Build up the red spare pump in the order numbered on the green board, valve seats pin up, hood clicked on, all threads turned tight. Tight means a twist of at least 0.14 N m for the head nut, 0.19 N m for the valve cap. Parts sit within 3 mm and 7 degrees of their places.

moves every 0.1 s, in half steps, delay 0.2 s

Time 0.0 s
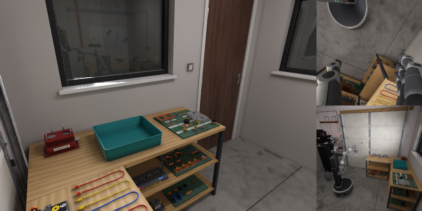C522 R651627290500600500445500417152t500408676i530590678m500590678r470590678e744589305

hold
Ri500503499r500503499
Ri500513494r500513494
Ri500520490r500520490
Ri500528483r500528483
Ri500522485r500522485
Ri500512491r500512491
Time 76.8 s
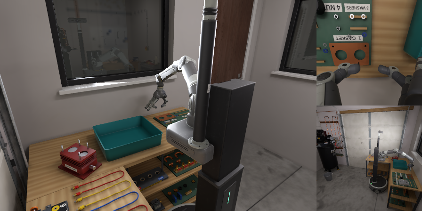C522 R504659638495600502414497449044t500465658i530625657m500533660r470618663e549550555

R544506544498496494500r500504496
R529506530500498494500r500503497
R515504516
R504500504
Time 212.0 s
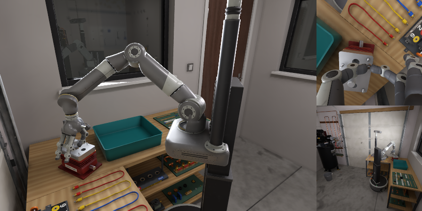C522 R390647457500600500463500407006t500484658i530602673m500513660r470602673e472528483

R501520501
R503514500
R500512500
hold
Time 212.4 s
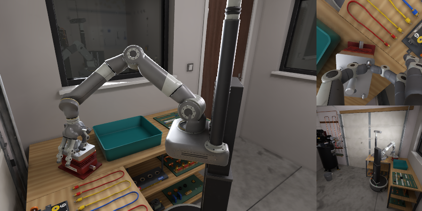C522 R391653457500600500463500407006t500484658i530602673m500513660r470602673e470531484

hold
hold
R500504500t500504498i500499500m500494498r500499500
R500508500t500506497m500491496
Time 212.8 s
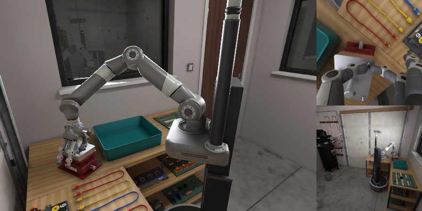C522 R391654457500600500463500407005t500484658i530602673m500513660r470602673e469532484

R500506500t500506496i500497501r500497501
R500502500500506500500t500507496i500496502m500490495r500496502
R501500501500538500500i500496502r500496502
R500500500500572500500i500496502r500496502
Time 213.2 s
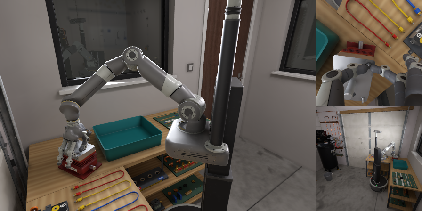C522 R391656457500600500462500407005t500484658i530599674m500513661r470599674e469532484

R500500500500588500500
R500500500500590500500
R499500501500588500500
R499500501500582500500t500505497m500492496
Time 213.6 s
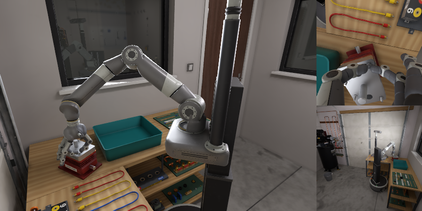C522 R391656457500600500419500441005t500484658i530595676m500513661r470595676e469531480

R500500500500552500500t500502499m500497499
Rt500499500m500501500
R500500500t500498500m500502500
Rt500496500m500504500
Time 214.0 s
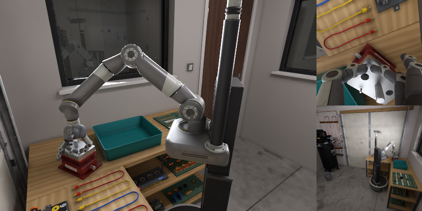C522 R391656457500600500401500486005t500484658i530595676m500513661r470595676e469529475

Rt500497500i500507497m500505500r500507497
Ri500517491m500503500r500517491
Ri500519489r500519489
R500500500500494500500i500516490r500516490e499502508
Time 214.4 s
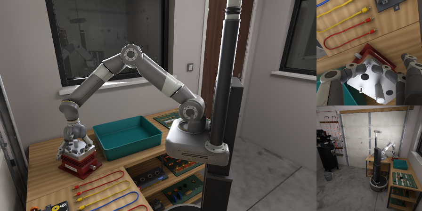C522 R390656457500600500401500486012t500481658i530599675m500517661r470599675e469529475

R500500500500462500500i500512491m500500499r500512491e500506518
R501500501500428500500i500510492r500510492
R500498500500412500500i500507494r500507494
R500498500500410500500t500504500m500496500r500504496
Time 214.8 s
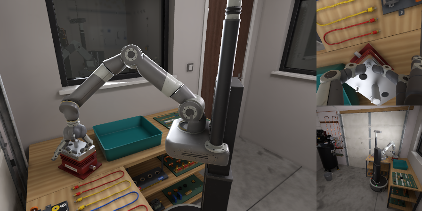C522 R391656457500600500406500465013t500481658i530619662m500517660r470619662e469530477

R501500499500412500500t500505500i500502498m500495500r500502498
R501502501500418500500t500505500
R500500500500450500500t500504500m500495500
R500500500500490500500t500500499m500498499
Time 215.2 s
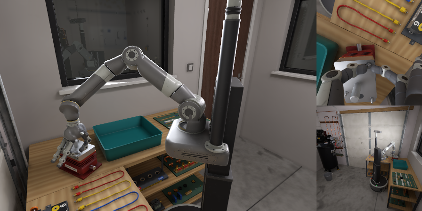C522 R391656457500600500450500414007t500483658i530623659m500514660r470622660e469531482

R500500500500536500500t500501498i500499500m500495497r500500499
R500500500500574500500t500504496i500496504m500491494r500496503
R500500500500588500500i500493506r500493506e500492482
R500500500500590500500t500506497i500493506m500490495r500493505
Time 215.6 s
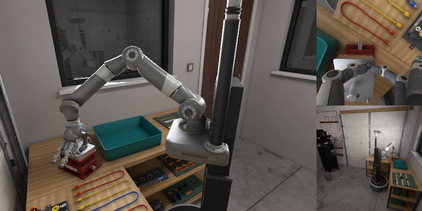C522 R391656457500600500445500417006t500484658i530620661m500513660r470620661e469532483

R499500501500590500500i500492506r500495504
R500498500500584500500t500504498i500496503m500492496r500497502
R500498500500550500500t500502499i500503498m500497499r500501499
R500500500500506500500t500499500i500506495m500501500r500503498
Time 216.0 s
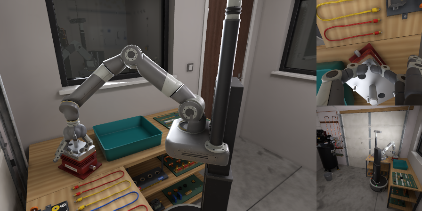C522 R390656457500600500404500471005t500484658i530611668m500513660r470611668e469530478

R500500500500460500500t500498500m500503500
R500500500500426500500t500497500i500504497m500504500
R500500500500414500500i500506496r500502498
R501500501500412500500t500505500i500513489m500495500r500511491
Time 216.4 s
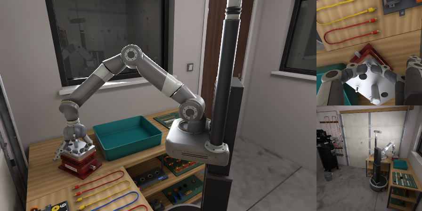C522 R391656457500600500407500464008t500483658i530612668m500514660r470614666e469530477

R501500499500412500500m500495500
R501500499500418500500i500508493m500495500e500512527
R500500500500450500500t500501498m500498498
R500500500500492500500t500503497i500502499m500495496r500500499
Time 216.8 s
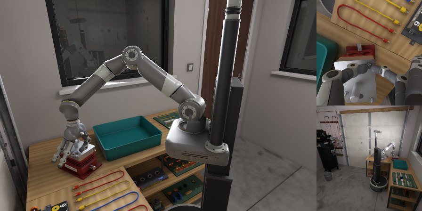C522 R391656457500600500450500413006t500484659i530620661m500513661r470621660e469531482

R500500500500538500500t500505496i500496503m500491494r500495504
R500500500500574500500t500506496i500492507r500492507
R500500500500588500500i500492506m500490495r500493506
R500500500500590500500i500492506r500494504
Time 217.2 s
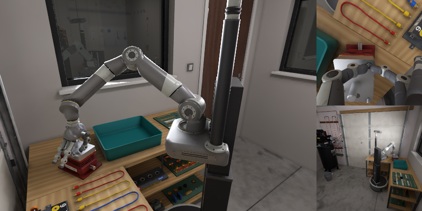C522 R391656457500600500444500417005t500484658i530620661m500513660r470617664e469532483

R500500500500590500500i500492505r500495504
R500500500500582500500t500505497i500495503m500492496r500499501
R500500500500548500500t500502499i500501499m500497499r500504497
R500500500500508500500t500499500i500505497m500501500r500504497
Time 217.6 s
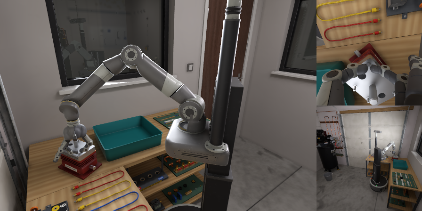C522 R391656457500600500404500472005t500484658i530610668m500513660r470608670e469530478

R500500500500462500500t500497500i500505497m500502500
R500500500500426500500t500496500m500504500e500510527
R500500500500412500500t500497500i500503498m500504500r500506496
R501500501500410500500t500505500i500511491m500495500r500516487
